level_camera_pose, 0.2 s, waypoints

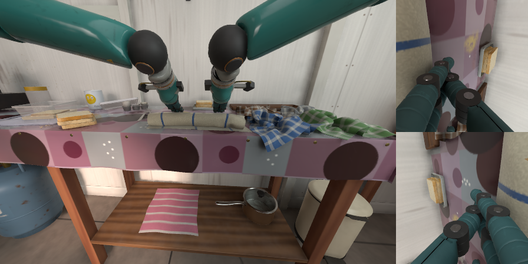R 74 65 475, 8 52 85, -4 85 -52, 0, tips 0 24 142, 12 20 157, -12 21 158. L -73 69 487, 9 52 85, 6 -85 52, 0, tips 0 -23 143, 12 -19 157, -12 -18 157. Base. Head 6 20. Camera 938, 0 34 94, 100 0 0
R518516369508552585496585448000t500500500i500500500m500500500 L482517372509552585506415552000t500500500i500500500m500500500 B500500500 E500500

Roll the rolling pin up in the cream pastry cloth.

R519520372508551586496586449000t500512491i500491497m500492498 L482521375509551586506414550001t500488492i500505498m500505498 E501500
